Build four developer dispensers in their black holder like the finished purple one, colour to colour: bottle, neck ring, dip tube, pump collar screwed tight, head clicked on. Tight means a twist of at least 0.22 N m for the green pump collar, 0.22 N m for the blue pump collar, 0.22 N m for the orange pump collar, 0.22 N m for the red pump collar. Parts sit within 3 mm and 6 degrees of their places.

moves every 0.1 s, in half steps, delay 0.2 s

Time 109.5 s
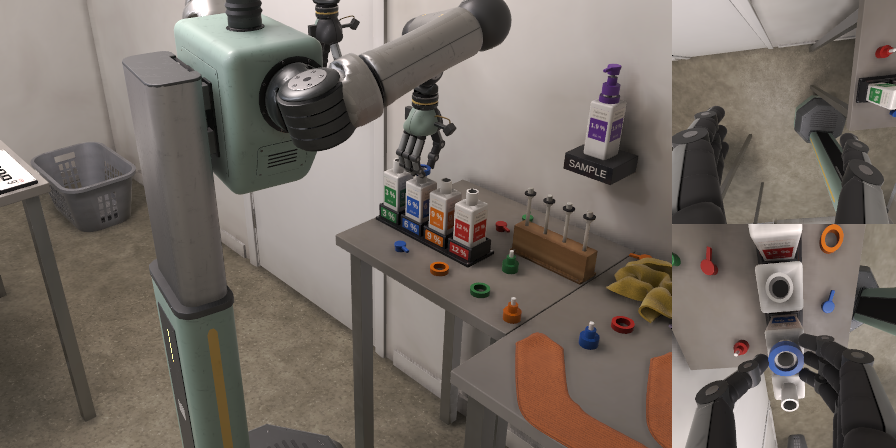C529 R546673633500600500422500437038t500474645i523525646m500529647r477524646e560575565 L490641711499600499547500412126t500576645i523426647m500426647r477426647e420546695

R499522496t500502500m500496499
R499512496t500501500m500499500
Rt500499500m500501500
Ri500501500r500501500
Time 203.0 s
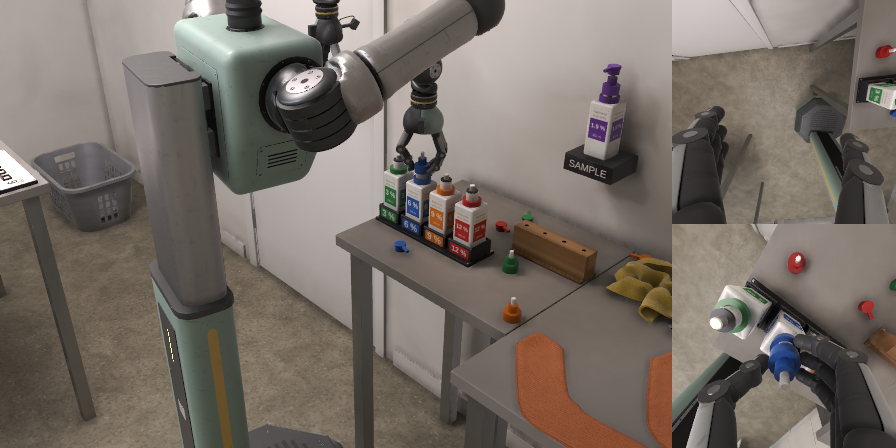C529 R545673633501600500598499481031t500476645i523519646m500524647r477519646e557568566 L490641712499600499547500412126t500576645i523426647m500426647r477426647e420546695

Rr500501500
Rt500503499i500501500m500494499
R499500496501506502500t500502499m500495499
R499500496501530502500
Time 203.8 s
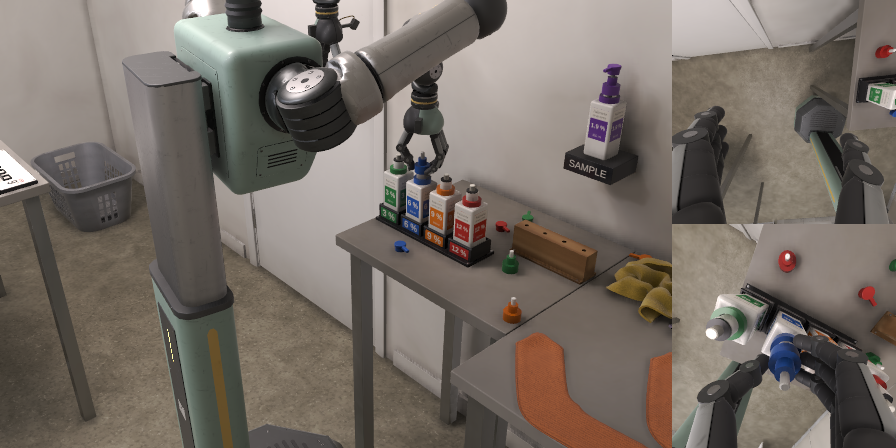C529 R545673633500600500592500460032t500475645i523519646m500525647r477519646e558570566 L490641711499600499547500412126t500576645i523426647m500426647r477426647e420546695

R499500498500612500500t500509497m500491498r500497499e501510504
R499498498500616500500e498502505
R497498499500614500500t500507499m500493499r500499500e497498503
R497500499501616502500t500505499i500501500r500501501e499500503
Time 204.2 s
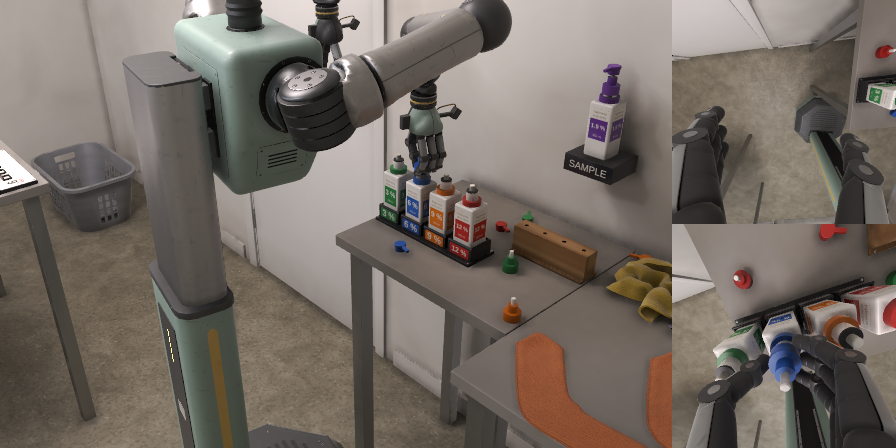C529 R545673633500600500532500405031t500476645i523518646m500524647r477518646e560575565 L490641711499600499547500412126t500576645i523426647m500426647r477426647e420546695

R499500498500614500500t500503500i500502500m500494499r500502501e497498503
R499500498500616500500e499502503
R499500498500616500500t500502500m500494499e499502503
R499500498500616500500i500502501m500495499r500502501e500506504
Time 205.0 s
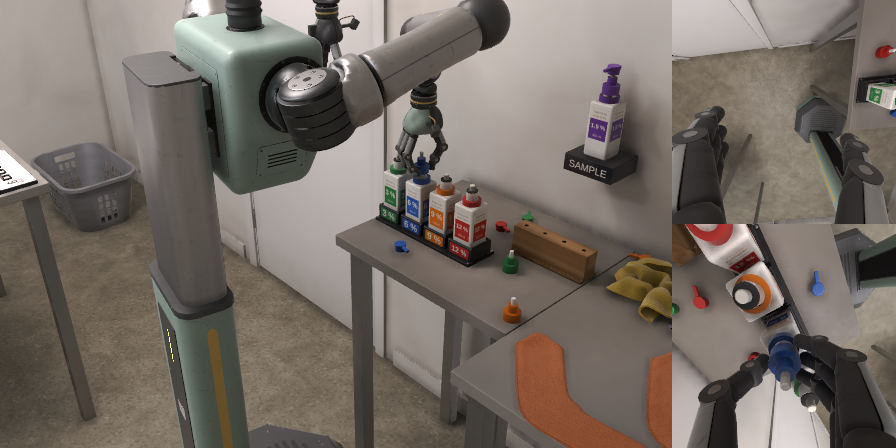C529 R545673633500600500401500483032t500476645i523520647m500525647r477519647e560574566 L490641712499600499547500412126t500576645i523426647m500426647r477426647e420546695

R499500498501614502500e501504502
R501500497500614500500m500496499e499502503
R500500496500612500500t500505499i500499500m500494499r500499500e499502503
R499500496500616500500e499502503
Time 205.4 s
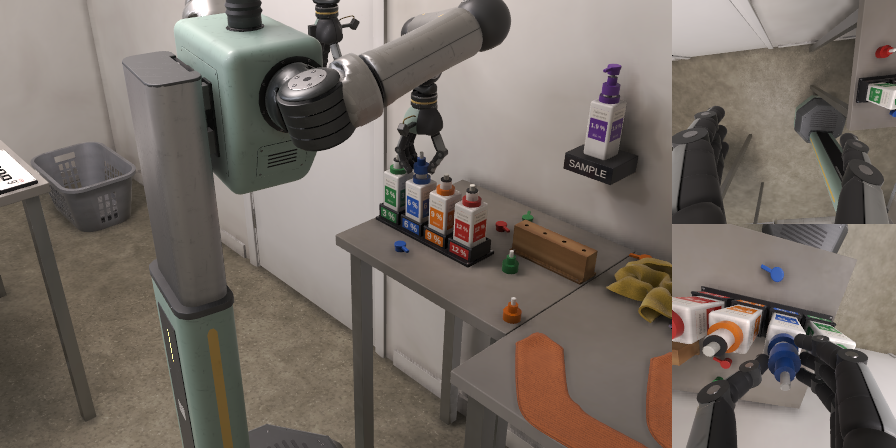C529 R545673633500600500424500565032t500475645i523521647m500524647r477520647e560575565 L490641712499600499547500412126t500576645i523426647m500426647r477426647e420546695

R499500496500616500500t500506498i500498499r500498499e501506502
R500500496500614500500t500505499m500495499e499502503
R500500496500610500500t500504499i500500499r500500499e500500500
R499498496500592500500i500501500r500501500
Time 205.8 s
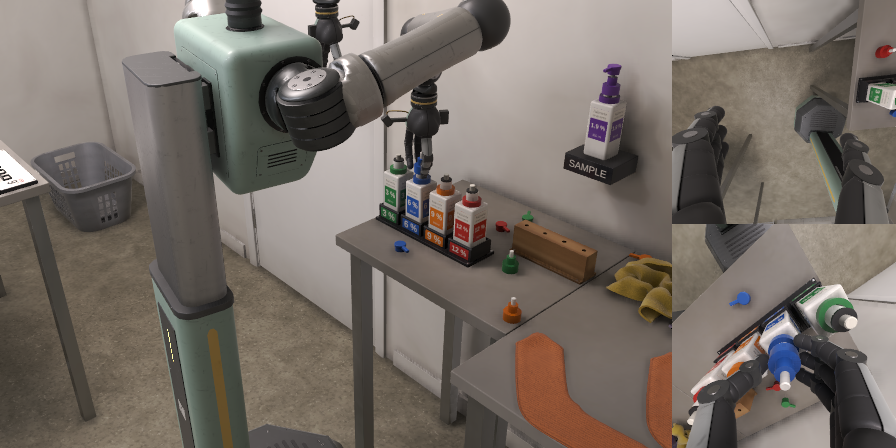C529 R545673633500600500498500600031t500475645i523520646m500524647r477519646e560575565 L490641711499600499547500412126t500576645i523426647m500426647r477426647e420546695

R499498496500568500500t500502499i500501500m500497499
R499500498500538500500t500501500i500499500m500499500r500499500
R499498498500518500500t500499500i500499500m500501500r500499500
Ri500501500r500501500
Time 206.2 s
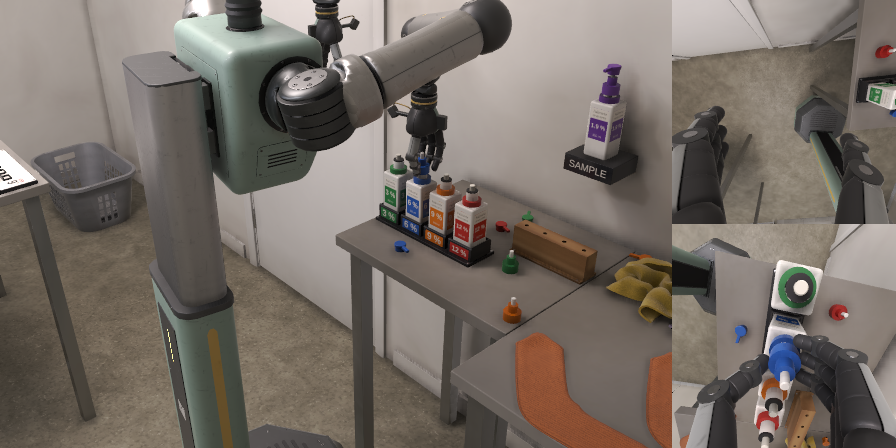C529 R545673633500600500562500578031t500475645i523519646m500525647r477519646e561577565 L490641712499600499547500412126t500576645i523426647m500426647r477426647e420546695

Rt500499500m500501500
Rt500499500i500502500m500501500r500502500
Rt500496500i500504500m500503500r500504500
Rt500493500i500509501m500506500r500509501
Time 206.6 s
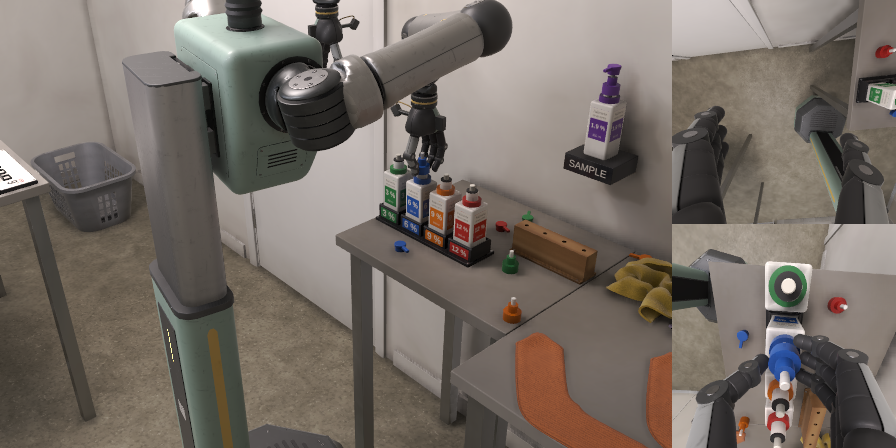C529 R545673633500600500568500573034t500474645i523520646m500526647r477520646e561577565 L490641712499600499547500412126t500576645i523426647m500426647r477426647e420546695

Rt500494500m500504500
Rt500497500r500507501
R499498496502494499500i500503500m500500499
R498498494502472499500i500502500r500502500e496488501
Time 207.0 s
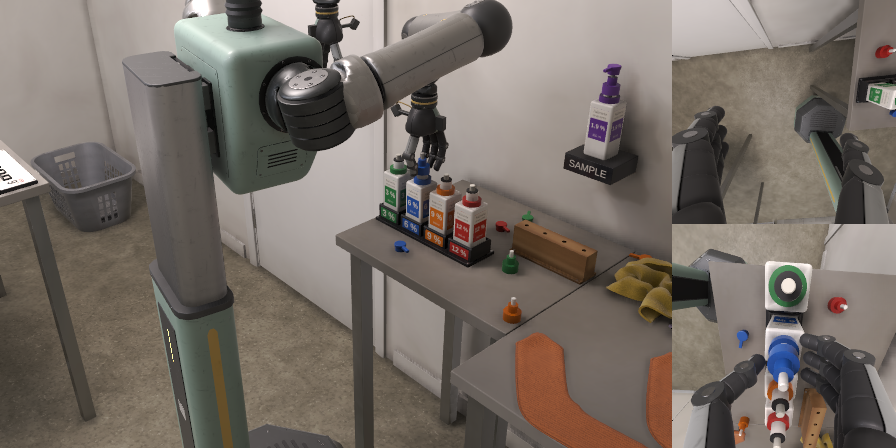C529 R545673633500600499568500573044t500468645i523527647m500531647r477527647e561577565 L490641712499600499547500412126t500576645i523426647m500426647r477426647e420546695

R496496495500446500500
R497496497500420500500
R499498496500400500500e489476504
R501498497500394500500
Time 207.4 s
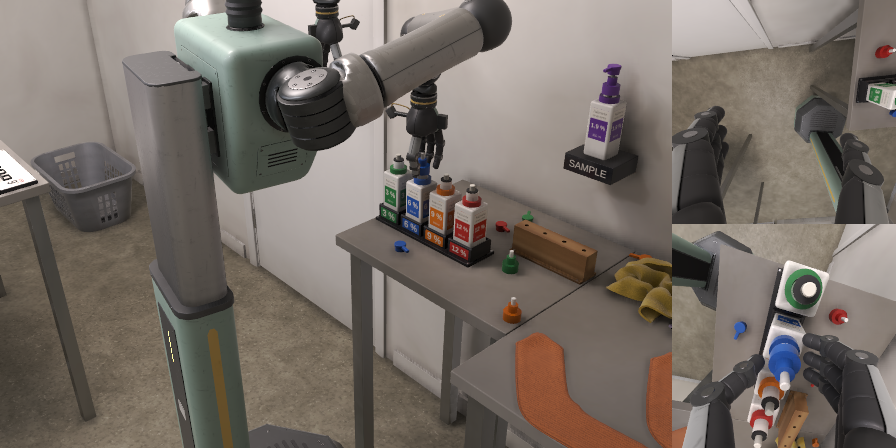C529 R545673633500600500544500590044t500468645i523530647m500530646r477530647e560575565 L490641711499600499547500412126t500576645i523426647m500426647r477426647e420546695

R499498498500394500500e484472508
R499498498500394500500
R500498496500392500500
R500500496500390500500e481472507
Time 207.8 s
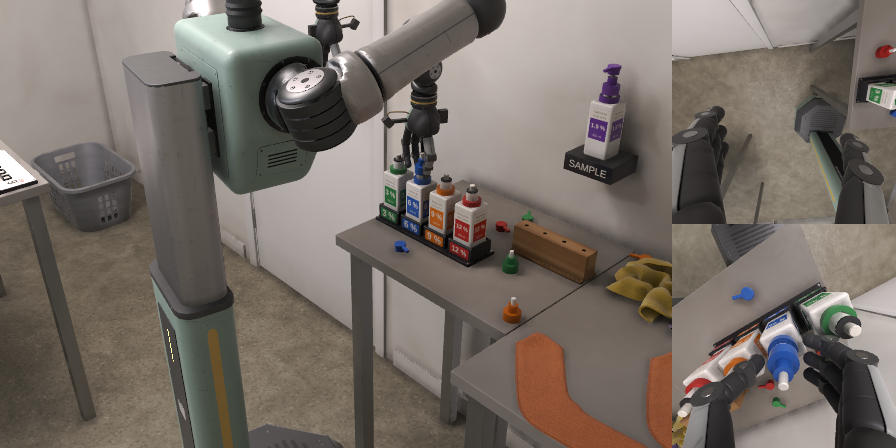C529 R545673633500600500467500594044t500468645i523530647m500530646r477530647e558569566 L490641712499600499547500412126t500576645i523426647m500426647r477426647e420546695

R499500498500392500500
R499498498500392500500
R499498498503394501500e478472510
R499498498501390502500
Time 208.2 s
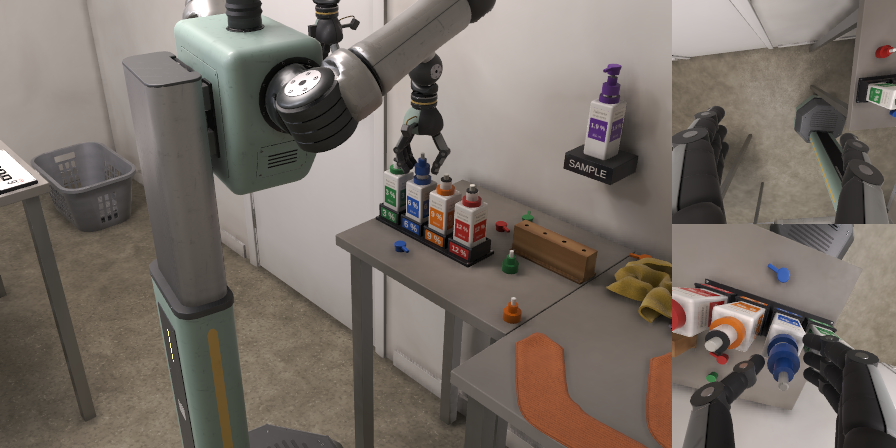C529 R545673633500600499408501540044t500468645i523530647m500530646r477530647e554563568 L490641711499600499547500412126t500576645i523426647m500426647r477426647e420546695

R499498498500392500500
R497498499502394499500e484486508
R497498499502394499500e490492506
R499498496500392500500e495500504
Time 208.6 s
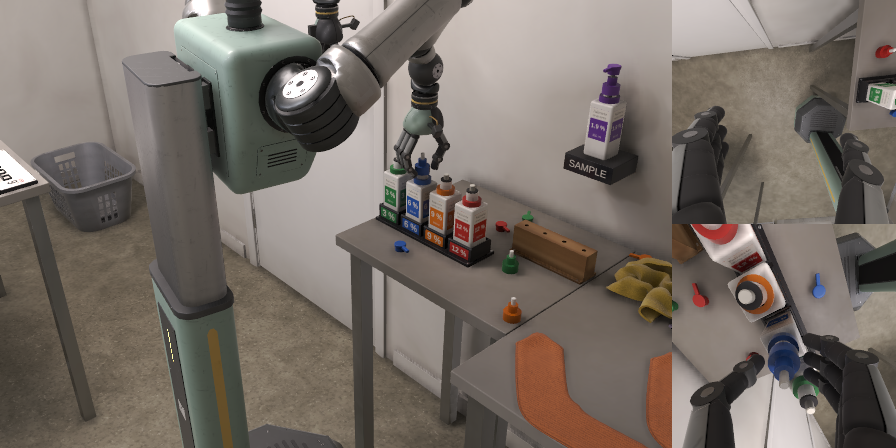C529 R545673633500600500408500460044t500468645i523530647m500530646r477530647e549557570 L490641712499600499547500412126t500576645i523426647m500426647r477426647e420546695

R499498496500390500500e501506502
R499498496502390499500e499502503
R497498497502392499500e499500503
R497498497500392500500e498500505
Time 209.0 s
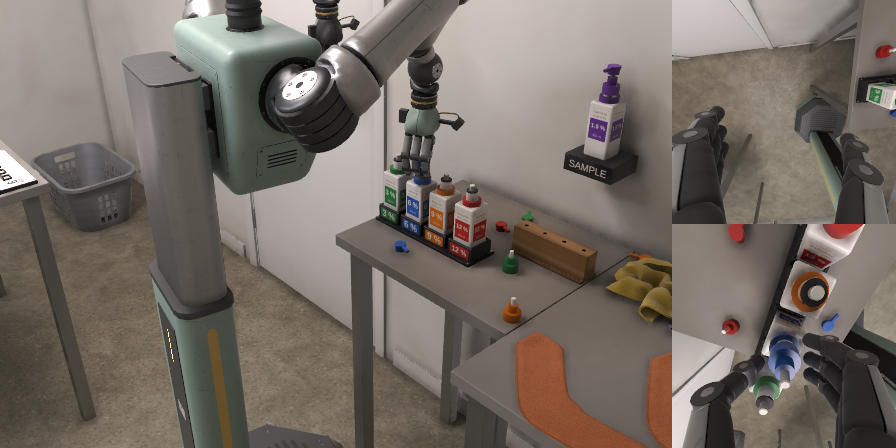C529 R545673633500600500466500406044t500468645i523530647m500530646r477530647e548556570 L490641711499600499547500412126t500576645i523426647m500426647r477426647e420546695

R497500497500394500500e498502505
R499498498500392500500e501504502
R499498496500398500500t500503500i500498500m500498500r500498500e499502503
R499498496500416500500t500506500i500495500m500495500r500495500e503504501
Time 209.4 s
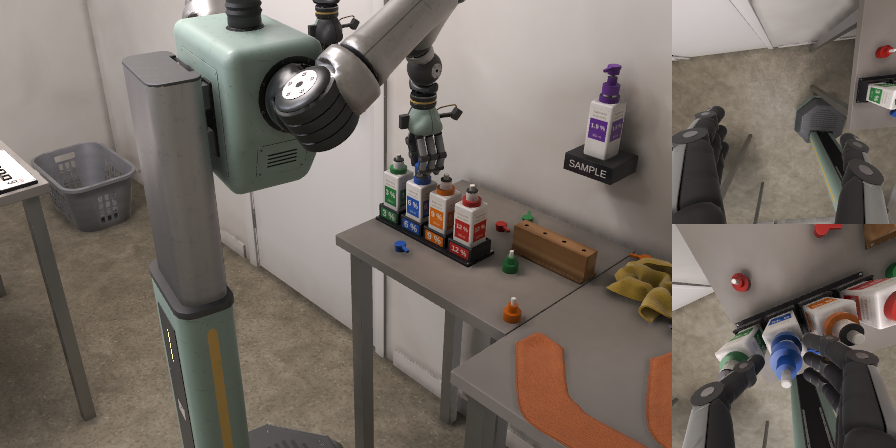C529 R545673633500600500546500411044t500468645i523530647m500530646r477530647e547555570 L490641712499600499547500412126t500576645i523426647m500426647r477426647e420546695

R499500496500436500500r500495500
R499500496502468499500t500506500i500495500m500495500r500495500
R499498496502490499500t500505500i500495500m500495500r500495500
Rt500501500i500499500m500500501r500499500
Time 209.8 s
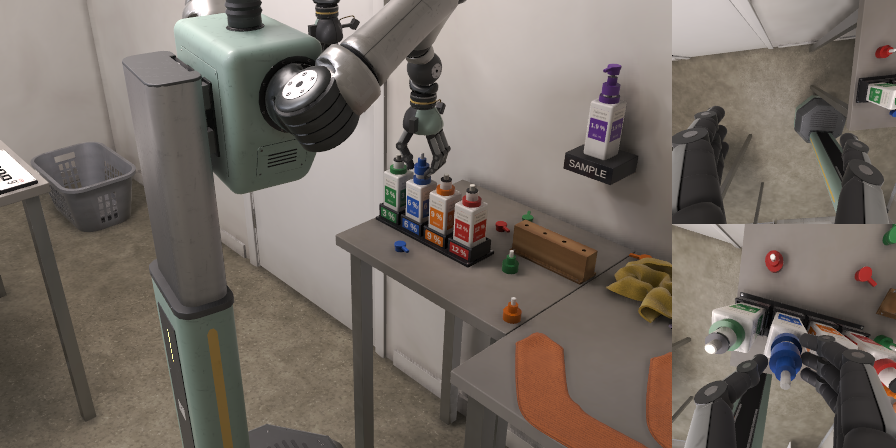C529 R545673633500600500587500450036t500473645i523526647m500526646r477526647e547556570 L490641711499600499547500412126t500576645i523426647m500426647r477426647e420546695

R499498498500506500500t500509497i500497499m500496499r500496499
R499498498500528500500t500516494i500494498m500492498r500493498
R499498498500554500500t500518493i500492497m500489496r500492497
R499498498500582500500t500513495i500495498
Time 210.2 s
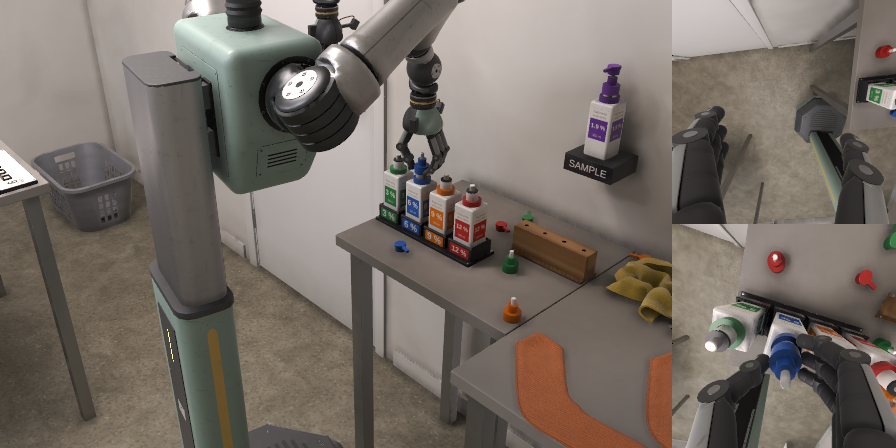C529 R545673633500600500585500448031t500477645i523522646m500526647r477522646e547555570 L490641711499600499547500412126t500576645i523426647m500426647r477426647e420546695

R501498497500600500500t500511496i500496499m500485496r500496499
R501498497501608502500t500508498m500487498r500499501
R499498498500610500500t500507498i500499500r500500501
R501498497500610500500t500506499i500500501m500489498r500502501
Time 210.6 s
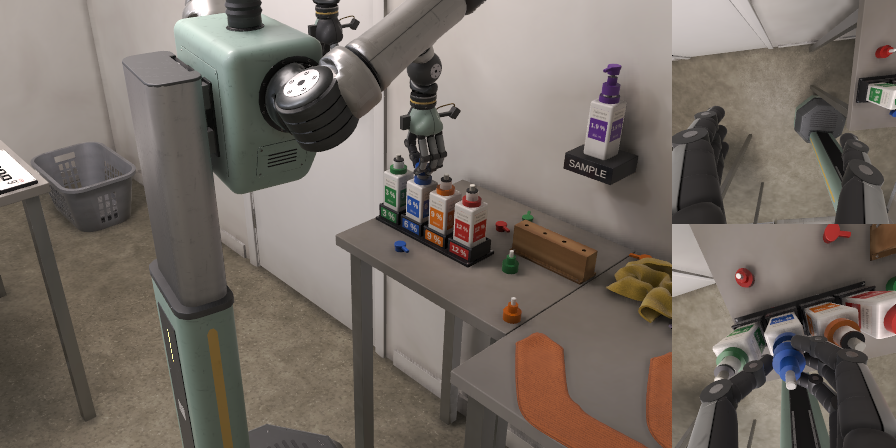C529 R545673633500600500537500407030t500481643i523517644m500528647r477515644e551560569 L490641712499600499547500412126t500576645i523426647m500426647r477426647e420546695

R499500498500610500500t500504499i500502501m500491498r500503501e516530496
R500500496500610500500t500502500i500503501m500492498r500503501
R500498496500608500500t500501500m500493498r500503501
R500498496500612500500t500500499i500503501r500503501e510522498
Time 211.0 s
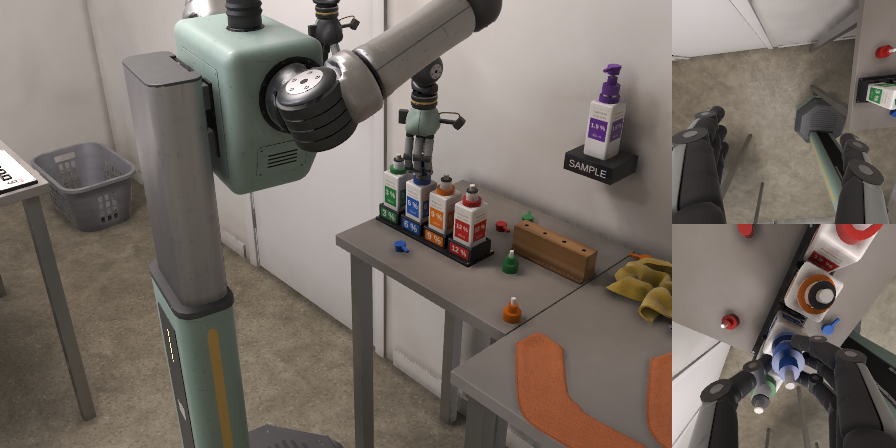C529 R545673633500600500457500410030t500480644i523517645m500528647r477517645e556567567 L490641711499600499547500412126t500576645i523426647m500426647r477426647e420546695

R500498496500610500500t500500499m500494499
R499500496500610500500i500502501m500495499r500502500
R499498496500608500500t500502500i500501500m500493499r500501500e509526501
R499498496500608500500t500506498i500498499m500492498r500499499e503514503
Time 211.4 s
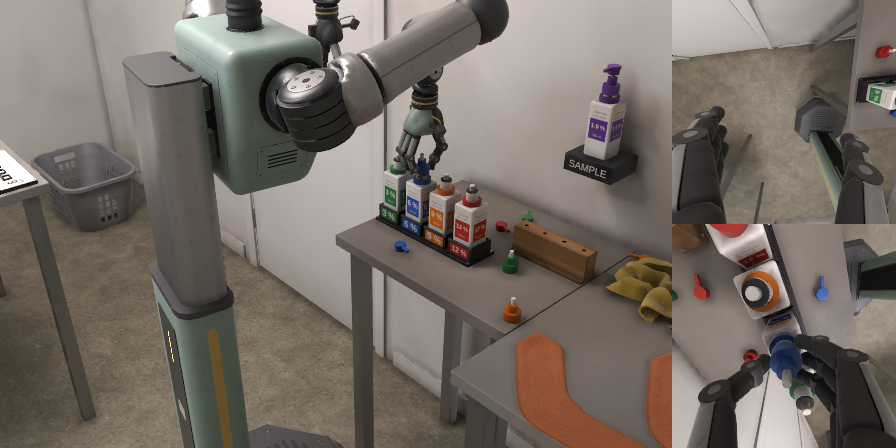C529 R545673633500600500404500471032t500477645i523520646m500526647r477520646e559572566 L490641711499600499547500412126t500576645i523426647m500426647r477426647e420546695

R499500496500610500500t500510497i500496499m500491498r500496499e498502505
R497500497500610500500t500511497e499502503
R496498495500612500500e497498503
R498498494501610502500t500508498e499502503
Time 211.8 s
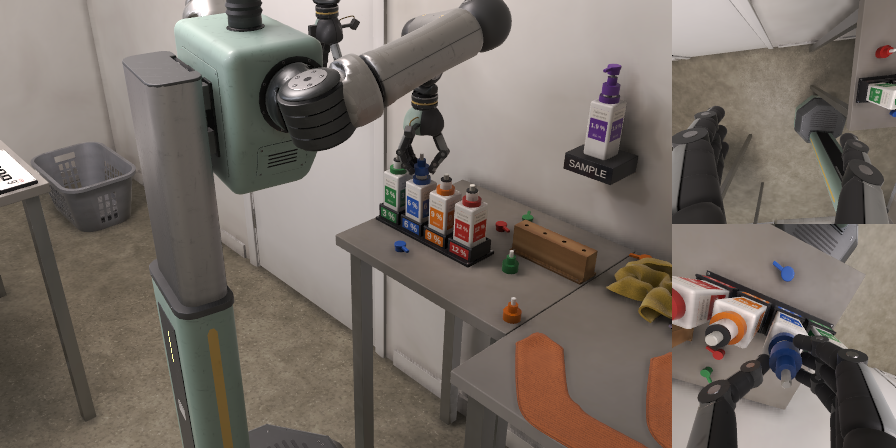C529 R546673633500600500414500550030t500477644i523518645m500525647r477518646e560575565 L490641712499600499547500412126t500576645i523426647m500426647r477426647e420546695

R499500496501610502500t500505499i500501500m500492498r500501500e499500503
R499500496500610500500t500503499i500502500m500493498r500502500e498502505
R497500497500610500500t500502500i500503501r500503501e496498506
R497500497500610500500t500501500m500494499e500508504
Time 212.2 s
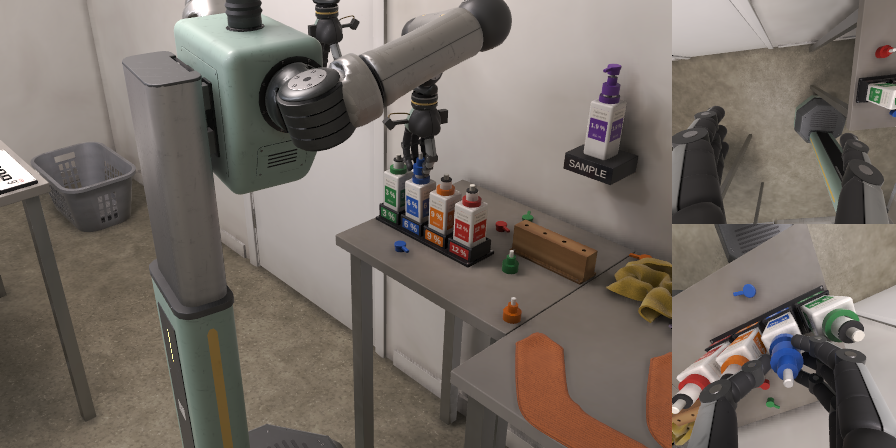C529 R545673633500600500479500598030t500478644i523517645m500526647r477517645e560575565 L490641711499600499547500412126t500576645i523426647m500426647r477426647e420546695

R497498499500604500500m500495499r500502501
R499500498500586500500e506522500
R499500496500566500500t500501500m500497499
R499498496500536500500m500499500r500499500
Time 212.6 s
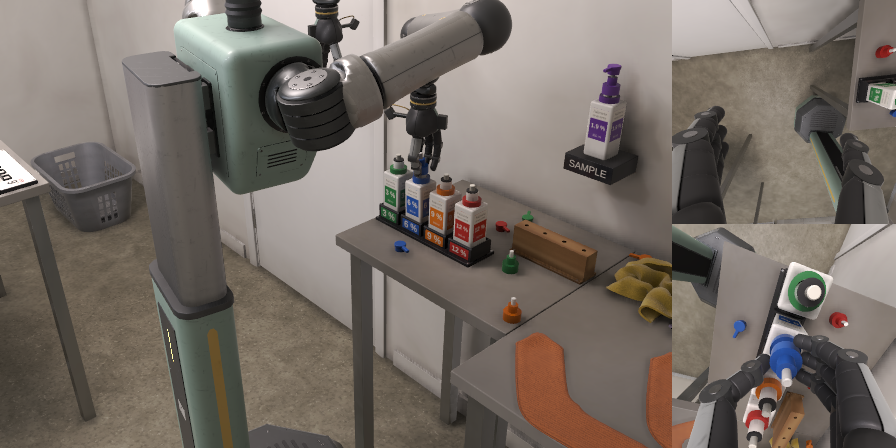C529 R545673633500600500555500584031t500477645i523520646m500526647r477519646e561577565 L490641712499600499547500412126t500576645i523426647m500426647r477426647e420546695

R499498496500514500500t500500499m500501500r500500499
Rt500499500i500501500r500501500
R499498498i500502500m500501500
Rt500499500m500501500r500502500
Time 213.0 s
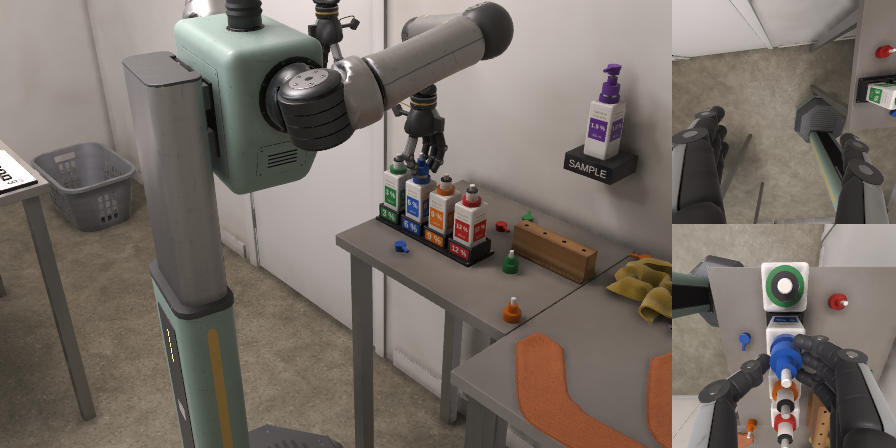C529 R545673633500600500573500568033t500476645i523520646m500527647r477519646e561579565 L490641712499600499547500412126t500576645i523426647m500426647r477426647e420546695

Rt500496500i500504500m500503500r500504500
Rt500492500i500508500m500506500r500509500
Rt500493500m500505500
Ri500506500m500502499
Rm500499499r500503500
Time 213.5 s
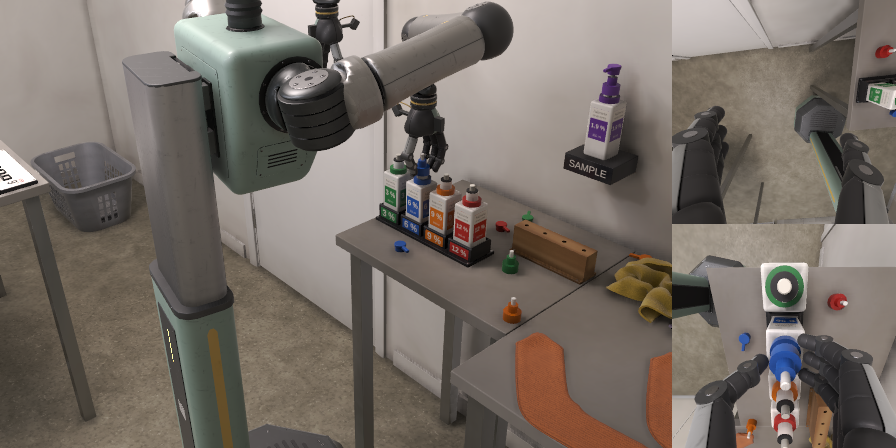C529 R545673633500600500573500568042t500471645i523526646m500531647r477525646e561579565 L490641712499600499547500412126t500576645i523426647m500426647r477426647e420546695

R499498496500496500500m500498500
R499498496500474500500
R499500496502446499500e494484502
R499500496502418499500m500499500
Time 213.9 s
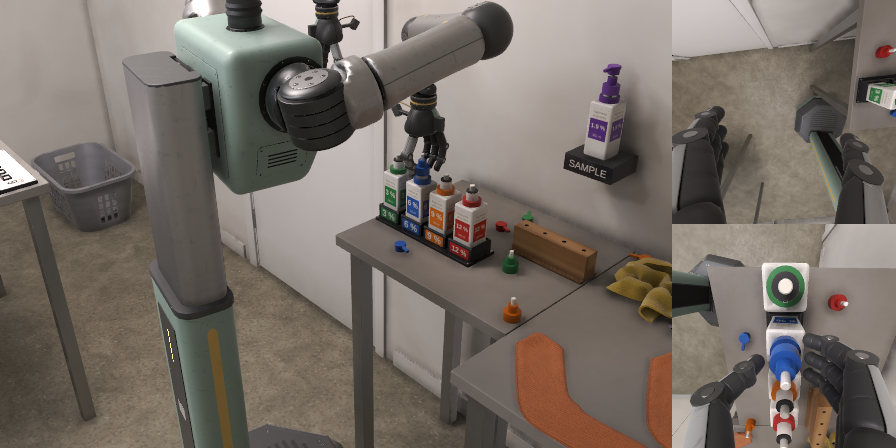C529 R545673633500600500571500571045t500468645i523530646m500531646r477530646e561579565 L490641712499600499547500412126t500576645i523426647m500426647r477426647e420546695

R500498496500400500500
R501498497500394500500e487476509
R501498497500392500500
R499498496500390500500e484470508
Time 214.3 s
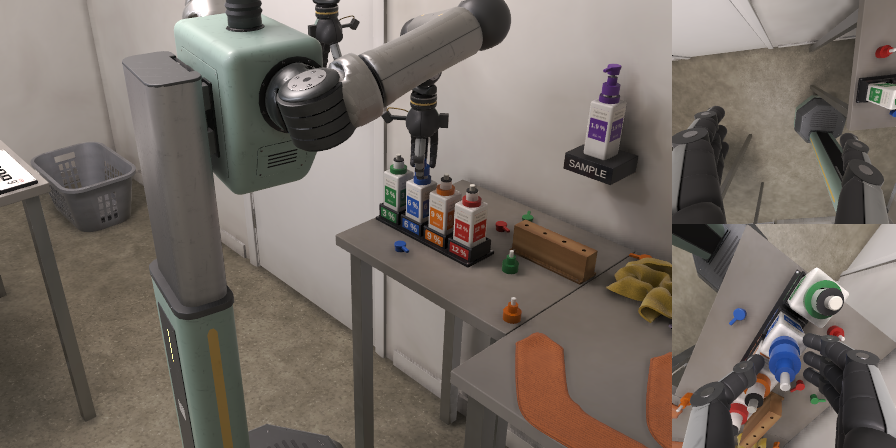C529 R545674633500600500513500599045t500468645i523530646m500530647r477530646e560574565 L490641711499600499547500412126t500576645i523426647m500426647r477426647e420546695

R499498496500390500500
R501498497500390500500
R501500497500390500500e480472510
R499500498502392499500
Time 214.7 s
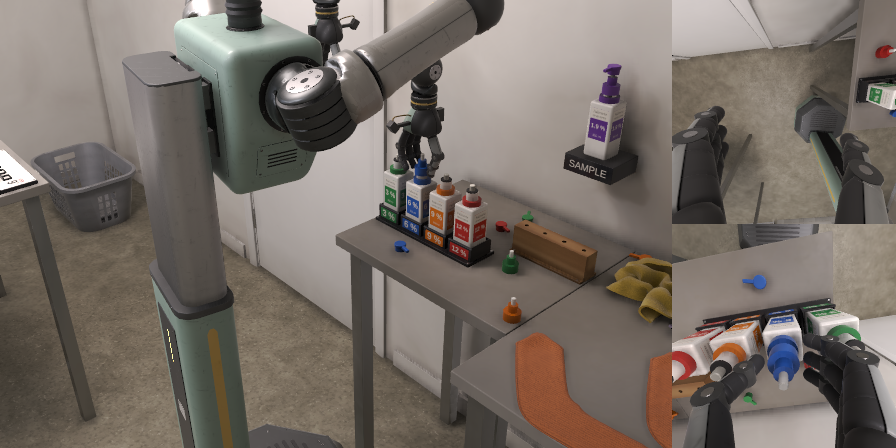C529 R545673633500600500436500576045t500468645i523530646m500530647r477530646e557568566 L490641712499600499547500412126t500576645i523426647m500426647r477426647e420546695

R499498496502390499500e476470511
R499498498500390500500
R499498498500388500500
R499498498500390500500
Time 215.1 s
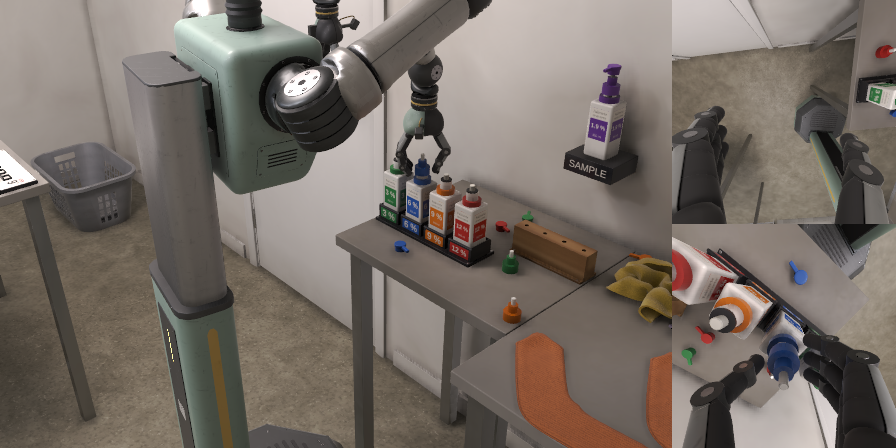C529 R545674633500600500400500505045t500468645i523530646m500530647r477530646e553561568 L490641712499600499547500412126t500576645i523426647m500426647r477426647e420546695

R499498496500392500500e484486508
R497498499502390499500e491494505
R497498499503392501500e497500503
R499498496500392500500e501504502
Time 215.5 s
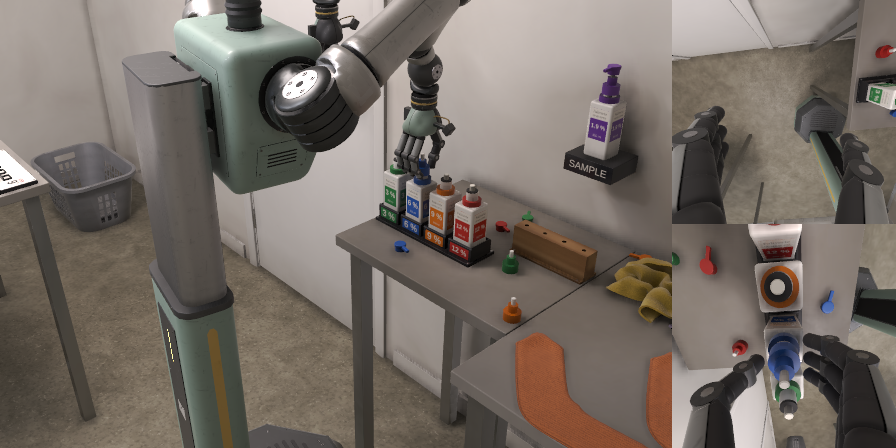C529 R545674633500600500430500429045t500468645i523530646m500530647r477530646e548556570 L490641712499600499547500412126t500576645i523426647m500426647r477426647e420546695

R499498496500392500500e500504504
R497498497500390500500e498502505
R497498497502390499500e501504502
R499500496502390499500e499502503
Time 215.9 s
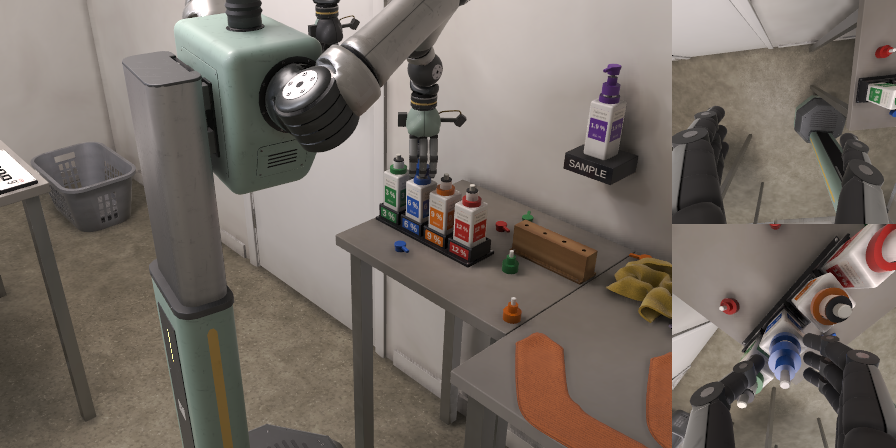C529 R545673633500600500504500400045t500468645i523530646m500530647r477530646e548556570 L490641711499600499547500412126t500576645i523426647m500426647r477426647e420546695

R499498496500396500500t500503500i500498500m500498500r500498500e497500503
R499498496500412500500t500506500i500495500m500495500r500496500
R499498496500438500500m500495500r500496500e504508500
R499498496500466500500t500506500i500496500m500495500r500496500
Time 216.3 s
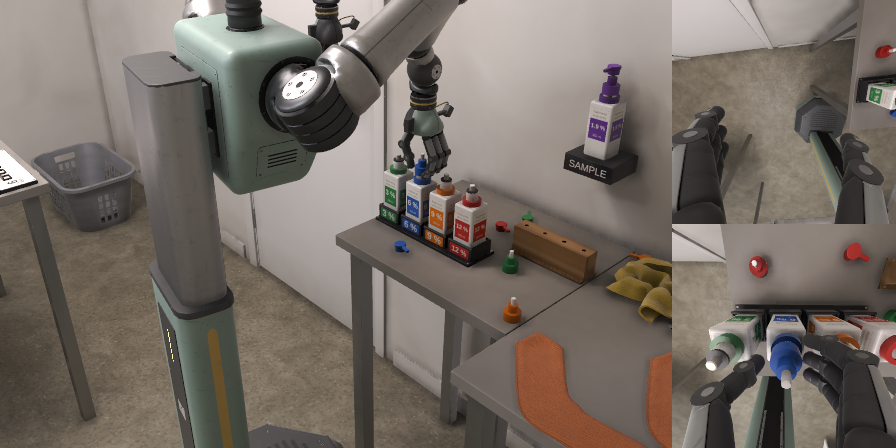C529 R545673633500600500574500433043t500469645i523529646m500529647r477529646e547556570 L490641711499600499547500412126t500576645i523426647m500426647r477426647e420546695

Rt500505500i500496500m500495500r500496500
Ri500496500r500496500
R499498498502506499500t500505498i500499500m500497499r500499500
R499500498502528499500t500511496i500497499m500494498r500497499
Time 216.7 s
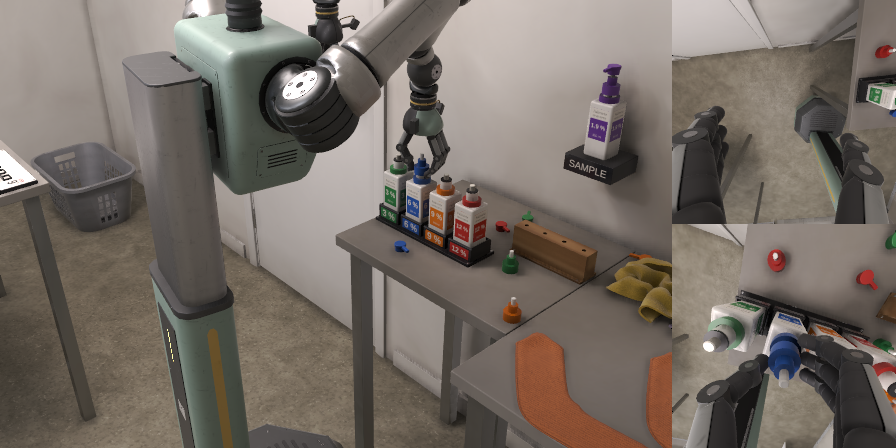C529 R545673633500600500587500451033t500475645i523524646m500525647r477524646e548556570 L490641711499600499547500412126t500576645i523426647m500426647r477426647e420546695

R499500498500554500500t500517493i500494498m500490497r500494498
R499498498500582500500t500515494m500489497
R499498498500600500500t500515495i500494499m500485496r500494499
R501498497500606500500i500495499m500483496
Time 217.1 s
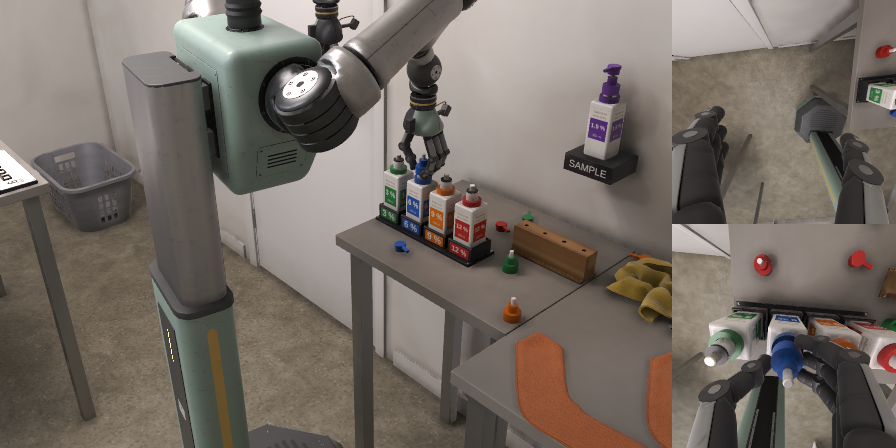C529 R545674633500600500569500428030t500479644i523519645m500527647r477520645e549558570 L490641712499600499547500412126t500576645i523426647m500426647r477426647e420546695

R501498497500606500500m500482496
R499498498500608500500t500511497i500496499m500486497
R499498498500610500500t500507499i500499500m500489498r500502501e518530495
R499498498500608500500t500503499i500501500m500491498r500505501
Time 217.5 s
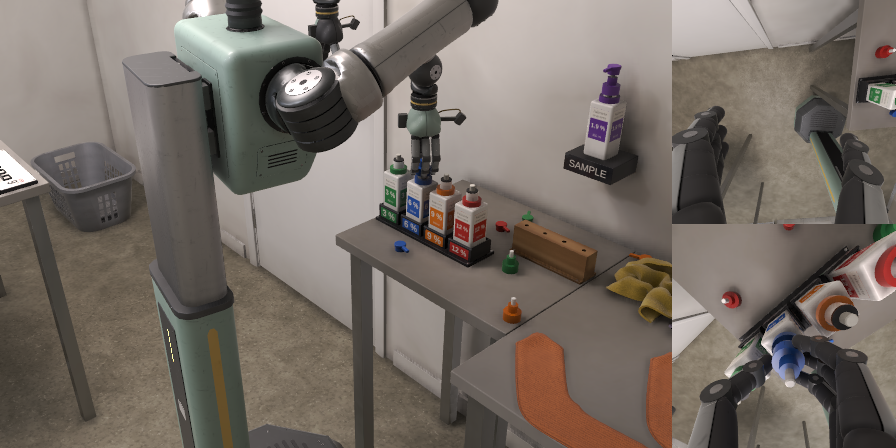C529 R545674633500600500495500400030t500480644i523518645m500527647r477515644e554565568 L490641711499600499547500412126t500576645i523426647m500426647r477426647e420546695

R499500496500608500500t500503499i500502500e512526498
R500500496500610500500t500502499m500492498r500504501e509518496
R500500496500612500500t500501500i500502501r500503501
R500498496500612500500t500502500m500491498
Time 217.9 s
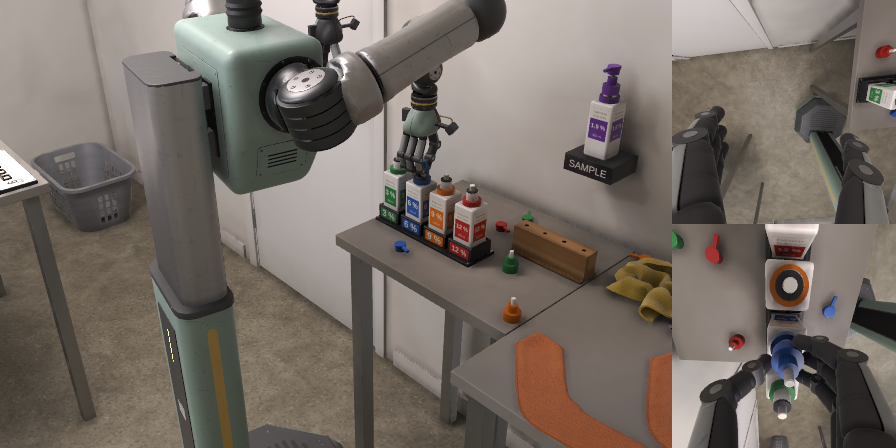C529 R545674633500600500424500435031t500478645i523519645m500527647r477519645e558571566 L490641712499600499547500412126t500576645i523426647m500426647r477426647e420546695

R498500494500608500500t500505499i500499500m500490498r500499500e507520497
R498500494500610500500e501506502
R499498496500608500500t500506498m500492498e497498503
R497500497500610500500m500493498e499502503
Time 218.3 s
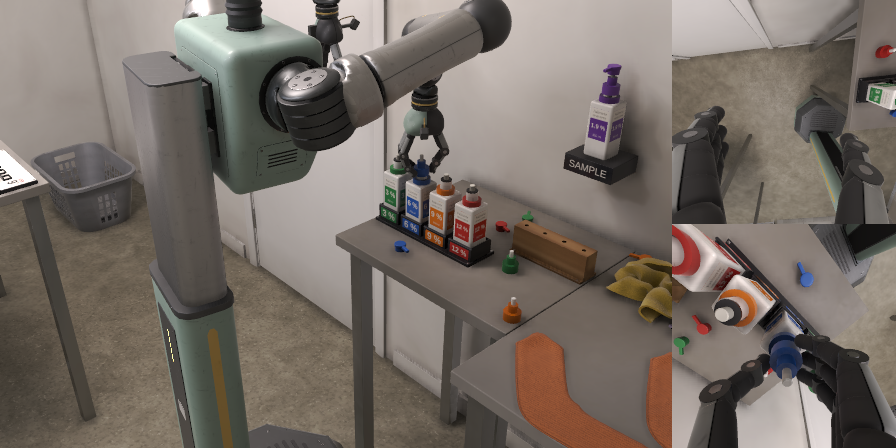C529 R545674633500600500401500513031t500477645i523520646m500525647r477521646e560576565 L490641711499600499547500412126t500576645i523426647m500426647r477426647e420546695

R497500497500610500500t500504499i500501500r500501500e499502503
R499500496500608500500t500503499m500494498e503510501
R499500496501610502500e501506502
R497500497501608502500t500504499m500492498e501506502
